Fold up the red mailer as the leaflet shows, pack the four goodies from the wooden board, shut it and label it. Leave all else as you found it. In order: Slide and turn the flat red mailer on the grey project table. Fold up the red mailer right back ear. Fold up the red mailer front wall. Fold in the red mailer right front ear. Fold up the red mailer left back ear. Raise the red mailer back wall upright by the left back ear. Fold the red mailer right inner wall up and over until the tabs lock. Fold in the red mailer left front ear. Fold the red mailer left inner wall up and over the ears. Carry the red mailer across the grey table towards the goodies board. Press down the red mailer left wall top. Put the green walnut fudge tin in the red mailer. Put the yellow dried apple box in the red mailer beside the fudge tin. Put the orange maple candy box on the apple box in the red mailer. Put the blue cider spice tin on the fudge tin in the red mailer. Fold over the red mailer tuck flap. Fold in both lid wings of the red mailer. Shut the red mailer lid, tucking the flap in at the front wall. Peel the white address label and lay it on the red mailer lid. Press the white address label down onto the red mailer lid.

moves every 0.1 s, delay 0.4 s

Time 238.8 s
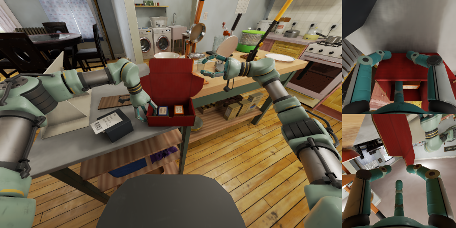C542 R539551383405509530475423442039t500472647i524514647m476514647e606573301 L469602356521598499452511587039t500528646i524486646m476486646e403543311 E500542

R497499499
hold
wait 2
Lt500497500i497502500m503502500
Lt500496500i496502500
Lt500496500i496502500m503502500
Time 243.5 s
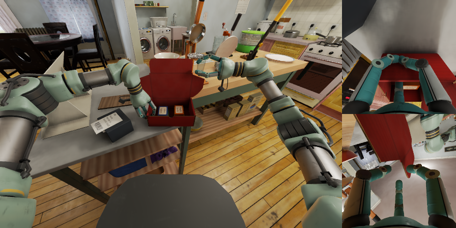C542 R530551383405509530475423442039t500472647i524514647m476514647e602575304 L469602357521598500452510587003t500505645i506497646m485491646e403544312 E500542

R493498502513499495500
R498497502519498494500
R500497502521498494500
R500497502522498494500
R500497501522498493500
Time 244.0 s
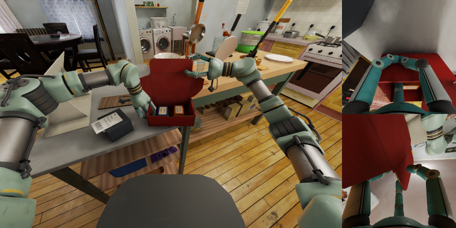C542 R520551384405509531473426438039t500472647i524514647m476514647e598575306 L469603358521598501453510588003t500504644i506497646m485491646e403544312 E500542

R500497500522498493500
R500497499522498493500
R500497498522498493500
R500498497522498493500
R500498496522498493500
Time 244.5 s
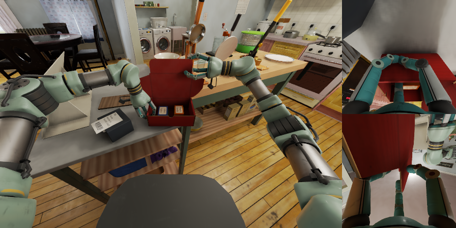C542 R520550385405509531469453417039t500472647i524514647m476514647e597575307 L469603358521598501453510588003t500504644i506497646m485491646e403544312 E500542

R499499496523498493500m500502500
R499499496523498493500i499496499m501503500
R499500496523498493500i499494499m501504500
R499500495522498493500i499493499m502505500
R499501495522498493500i498492499
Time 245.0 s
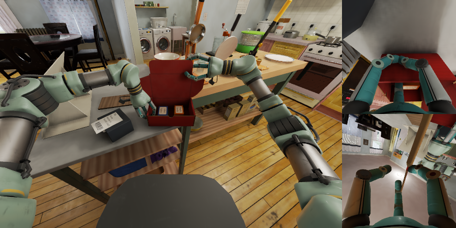C542 R520549384405509530469487406041t500472647i525518647m475512647e598575307 L469603358521598501453510588003t500504644i506497646m485491646e403544313 E500542

R498502496523498492500
R498502496523498492500i497490498m503507500
R498503496523499492500i498489498
R498503496523499492500i498489498m504508501
R498504496523499492500i498488498m505508501
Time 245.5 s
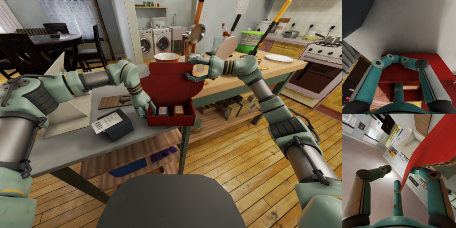C542 R520549381405508530472522406043t500472647i524520647m473510646e598576306 L469603358521598501453510588003t500504644i506497646m485491646e403544313 E500542

R498504497523498492500i498488497m506508500
R498504496523498492500i498488497m506508500
R498504496523498493500
R499504495523499493500m505506500
R499504495523499493500e500509497
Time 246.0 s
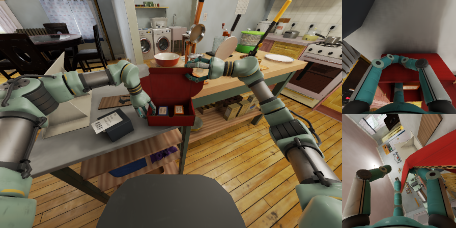C542 R520549379405509530480555419042t500472647i524516647m474513647e599578305 L469603358521598501453510588003t500504644i506497646m485491646e403544313 E500542

R499504495524499493500m503504500
R499504495523498493500i496493497
R499503495523498493500m501504500
R499504496523498493500i497493498m499504500
R499504496524498493500i498493498m498504500
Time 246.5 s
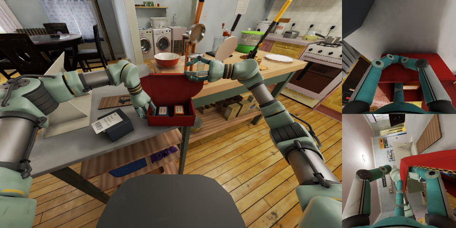C542 R519552377405509530489581442039t500472647i525512647m478516647e600581303 L469602358521598501453510588003t500504644i506497646m485491646e403544313 E500542

R499504496524497492500i499493499
R499504497524497492500i501492499m497505501
R499504497523497493500m496506501
R499505498522497493500i502491499
R499504499519498494500m495508502
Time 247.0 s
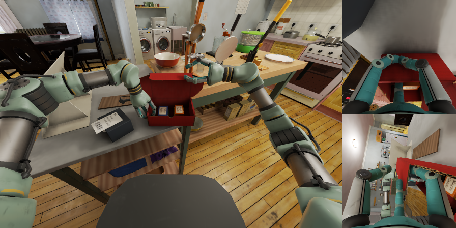C542 R519554375405509531500596473036t500472647i521514646m479513646e601584302 L469602358521598501453510588003t500504644i506497646m485491646e403544313 E500542

R500501500508499498500i502491499
R500498502495500502500i503490498m495509502
R501495503485501505500m494509502
R500495503481501506500
R500495503480502506500m495509502
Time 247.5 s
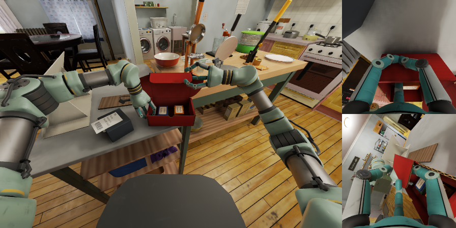C542 R519556373405510531511599503037t500472647i522515647m478512646e601585301 L469602358521598501453510588003t500504644i506497646m485491646e403544313 E500542

R500495503480502506500i502491498
R500495503479502506500
R500496503479502506500i501493499
R500496503479502507500i501495499m498504501
R500496503480502507500
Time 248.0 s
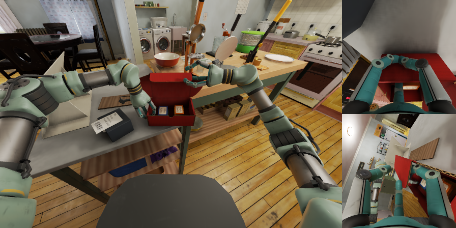C542 R519555374405509530503598479040t500472647i524512646m475515647e601583302 L469602358521598501453510588003t500504644i506497646m485491646e403544313 E500542

R500496503479502506500
R500497503479502506500i500497500m500501500
R501497503479503506500
R502498504479503506500m501500500
R503499504479502506500i498505501m502499499
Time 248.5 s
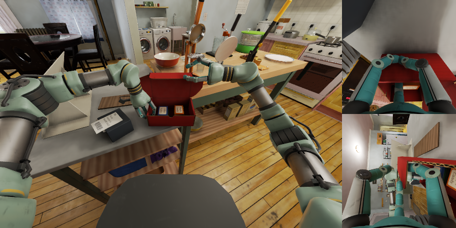C542 R519553376405509530492586449042t500472647i526509646m473518648e601582303 L469602358521598501453510588003t500504644i506497646m485491646e403544313 E500542

R503499504480502506500i498507501m503498499
R502500502487501504500m504498499
R501499501494501502500i500503500m504498499
Rm503498499
Rm503498499
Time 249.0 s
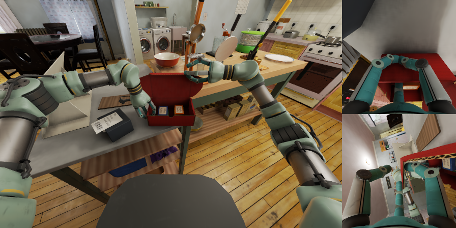C542 R520552377405509530482564425042t500472647i525509646m473517647e601580303 L469602358521598501453510588003t500504644i506497646m485491646e403544313 E500542

R500500500500500500500
hold
hold
R500501501
hold
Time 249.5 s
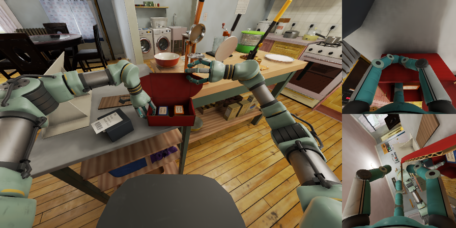C542 R521552378405509530480556420040t500472647i524514646m476514646e601580303 L469602358521598501453510588003t500504644i506497646m485491646e403544313 E500542

R500501501m501500500
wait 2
R501500502493501502500
R502499503485501504500e496500502
R503499503480502506500
R504498503480502506500
R509499502483502506500m501501500
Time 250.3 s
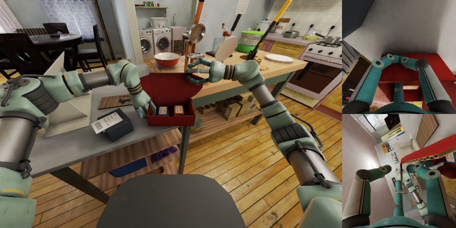C542 R521552378405509530480556420040t500472647i524514646m476513647e601580303 L469602358521598501453510588003t500504644i506497646m485491646e403544313 E500542

R517498502487501504500
R528499501492501503500m499500500
R537499500
R537499500
R530499500
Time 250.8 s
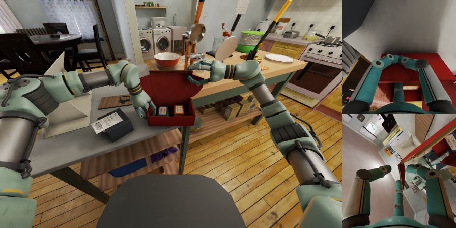C542 R524552379405509530474530409039t500472647i524514646m477514646e601579303 L469603358521598501453510588003t500504644i506497646m485491646e403544312 E500542

R518499500
hold
hold
hold
hold
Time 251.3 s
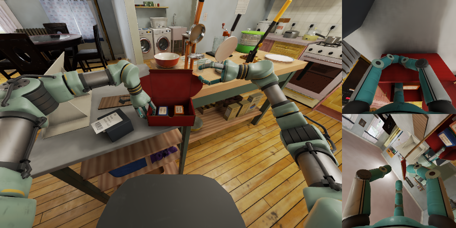C542 R538552379405509531472525407040t500472647i524514646m476514647e607578299 L469603358521598501453510588003t500504644i506497646m485491646e402544313 E500542

hold
hold
R498499500
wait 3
R500500501501498497500 L500508498t500478484i469518471
R502500501503497494500 L500503498t500488490i478512481m524515483
R503500502504496492500 L500501498t500507499i500499496m506504496
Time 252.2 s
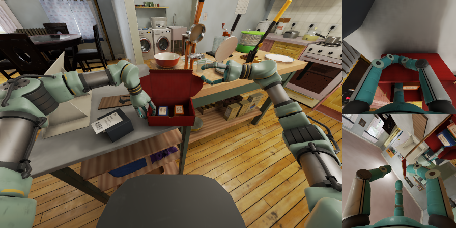C542 R539552379405509531472525407040t500472647i524514646m476514647e607577299 L469603358521598501453510588003t500504644i506497646m485491646e403544313 E500542

R503499501505495491500 L499499499t500518502i516490501m492496501
R503498500506495491500 L499497499t500521503i518488501m490494501
R502498499506494490500 L499495498t500518503i516490503m489494502
R503499500506495490500 L499494498t500508501i508495501m494497501
R503498500505495490500 L499493498t500502500m499499500
R503500500505495490500 L499488499
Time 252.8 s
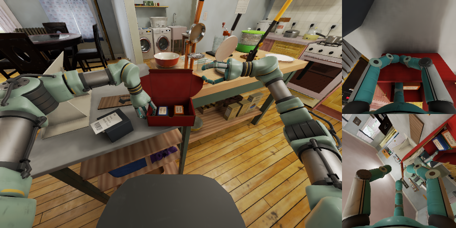C542 R540553379405517526480532407040t500472647i524514646m476514647e606571301 L469602357521598500453510588018t500517645i513493645m482490645e403543311 E500542

R503499500505494490500 L498481499
R503499500506494490500 L498473499
R503499500506494490500 L497469498
R502499500506495490500 L496467499501503499500
R503499501505495490500 L494468500503506499500
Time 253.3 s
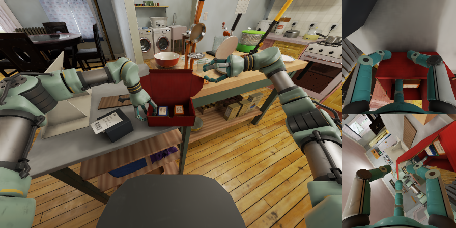C542 R542553380406529520494542409040t500472647i524514646m476514647e605563303 L469599357521598500453510588041t500528646i524486647m475485646e403541311 E500542

R503499501506495490500 L492472501505512499500
R502499500506495490500 L490477501507516498500
R502499500506495490500 L489481502509520498500
R502499500505494490500 L488483502510521497500
R503500500505494490500 L488483502510521498500
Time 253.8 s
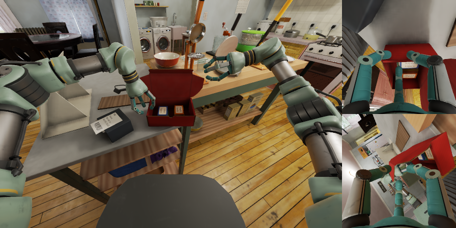C542 R543554381410542515508549413040t500472647i524514646m476514647e601554306 L467586357521598501457509590041t500528646i525486647m475485646e402533309 E500542

R502500500505494490500 L488484502509521498500
R502499500506495490500 L489483502509520498500
R503499500506495490500 L489483502510520497500
R503499499506495490500 L489483502510521497500
R503500499505495490500 L488484502510521498500
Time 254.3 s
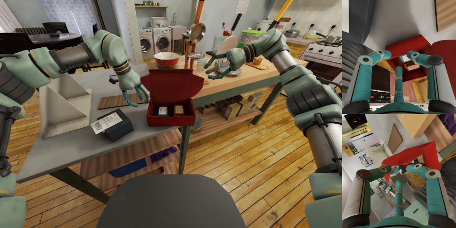C542 R545554381417554511524554419040t500472647i524514646m476514647e597546308 L463578359526596507486497599041t500528646i525486647m475485646e397531305 E500542

R502500499505495490500 L488483503509521498500
R502500500506495490500 L489483503509521498500
R502499499506494491500 L489483503510521497500
R503500499506494490500 L489484502510521497500
R503500499505494490500 L488484502510521497500
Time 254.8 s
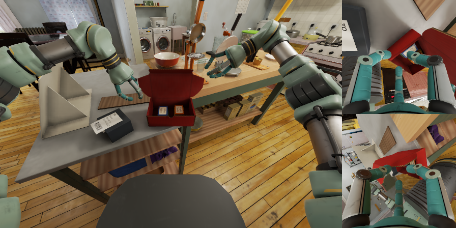C542 R547555382425565510538556426040t500472647i524514646m476514647e593540309 L458571360532594511518482597041t500528646i525486647m475485646e392529302 E500542

R502500499505495490500 L489483502510521498500
R502500499505495491500 L489483503509520498500
R503500499506495490500 L489483503509520498500
R503500499506494490500 L491484506509521498500
R501500499506494490500 L492484509510520498500
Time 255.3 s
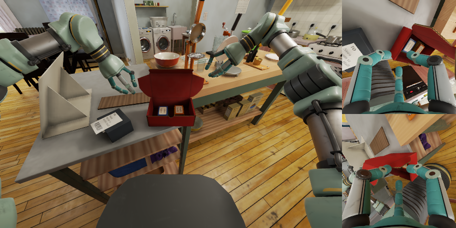C542 R549556383435575509553554435040t500472647i524514646m476514647e589534310 L453564362541590513546467582041t500528646i525486647m475485646e389529299 E500542

R497499499505495491500 L498487518509518498500
R492500499505496492500 L504490527507514498500
R488500499 L512496536
R486500498502499497500 L516500540
R486500498 L516501536501501500500
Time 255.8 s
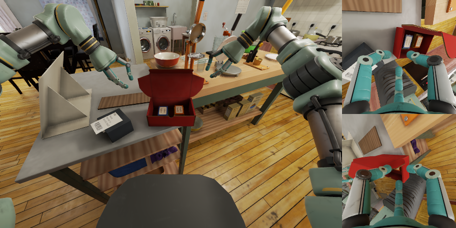C542 R550556384446583511566551445040t500472647i524514646m476514647e587531310 L449557365547587512567455559041t500528646i525486647m475485646e390527299 E500542

R488499497 L513501528
R492499497 L508500516
hold
hold
hold
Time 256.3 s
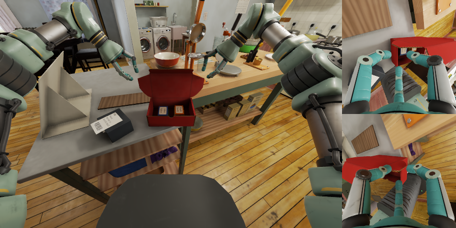C542 R545557384451586513571548448040t500472647i524514646m476514647e585530311 L454556381550586510572452550041t500528646i525486647m475485646e409526310 E500542

hold
hold
hold
R500499497 L500500497
R500498496 L501500496
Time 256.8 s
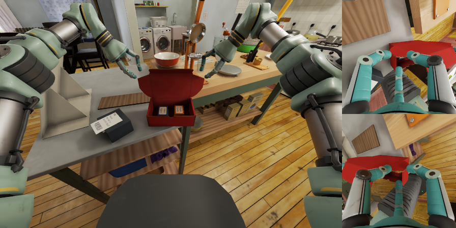C542 R543557384451586513571548448040t500472647i524514646m476514647e585530311 L456556384550586511572452550041t500528646i525486647m475485646e412526311 E500542

R501498496
hold
L500499498
R500499497
hold
R499501498500499500500t500505500i496498500m504498500 L501501497t500495500i496503500m504503500
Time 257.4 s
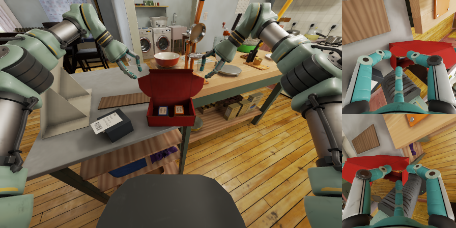C542 R543556383451586513571548448040t500472647i524514646m476514647e586531311 L456556384550586511572452550041t500528646i525486647m475485646e411526311 E500542

R496507498 L505507497
R492513498501498500500t500505500i496498500m504498500 L509513497501501500500t500495500i495502500m504502500
R489519498t500505500i496498500m504498500 L512518497t500495500i495502500m504502500
R488521498502498500500t500505500i496498500m504498500 L513520497502501500500t500495500i495502500m504502500
R489519498t500505500i496498500m504497500 L513520497t500495500i495503500m504502500
R490515498501498501500t500505500i496498500m504497500 L510515497t500495500i495503500m504502500
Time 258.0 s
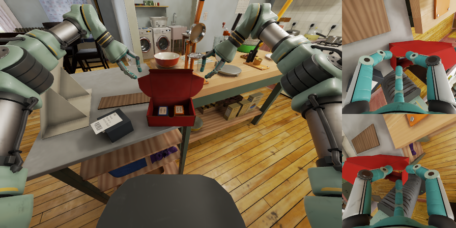C542 R543558383451586512571548449032t500477647i521512646m479512647e586532311 L457558384550586511572452550033t500524646i521488647m478488646e410527311 E500542

Rt500505500i496498500m504497500 L506509497t500495500i495503500m504503500
R497503498t500505500i496498500m505498500 Lt500495500i495503500m504503500
Rt500505500i496498500m505498500 Lt500495500i495503500m504503500
Rt500505500i496497500m505498500 Lt500495500i495503500m504502500
Rt500505500i496497500m505497500 Lt500495500i495503500m504502500
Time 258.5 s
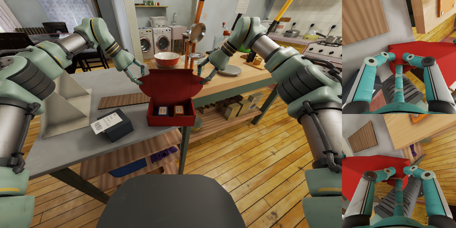C542 R538566383450586512573549452019t500484647i516509646m484509647e588538311 L462566383550586512573451548018t500516646i514491647m484490647e408532311 E500542

Rt500505500i496497500m503498500 Lt500495500i495503499m505502500
Rt500505499i495498500m500500499 Lt500495500i495503499m501500500
Ri495498500 Lt500493496i490506494m509505495
Rt500504499i495497500 Lt500483489i478513483m522513484
R500500498500502500500t500509495i490494494m512493494 L501499498500499500500t500481486i475514479m525515480
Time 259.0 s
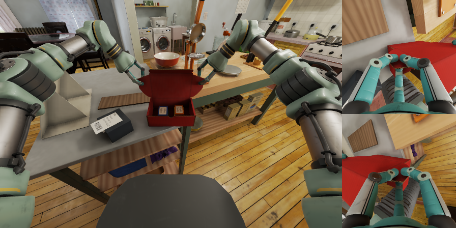C542 R538567383450586512573549452006t500491647i510506647m490506648e588538312 L462567383550586512573451548005t500509647i508495647m489494647e408532311 E500542

R500499495500508499500t500519488i479487482m525485483 L501498495501492500500t500482488m524514482
R499499491501515499500t500527480i469482469m534480471 L501498491501485500500
R499498488501520500500t500527480m533480471 L501498488500480500500i477513481
R498498487501522500500e519515492 L502498487500478500500
R498498488500523501500e514511495 L503498488500477500500
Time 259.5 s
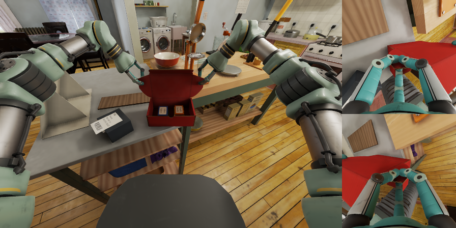C542 R538567383450586513572549451000t500494647i506504647m490506646e589539311 L463567383550586512572451549000t500506646i505497646m491495646e407532311 E500542

R497499489499523501500e510509496 L503498488499477499500
R496498489497522502500 L504498489497478498500t500482488i475513480m523515482
R495499489494521504500 L505499489494479496500t500479486i472515476m526517478
R494499490492520506500 L507499490492480494500t500477484i469516472m528518475
R493499490490519507500 L508498490490481492500t500476482i468517470m530519473
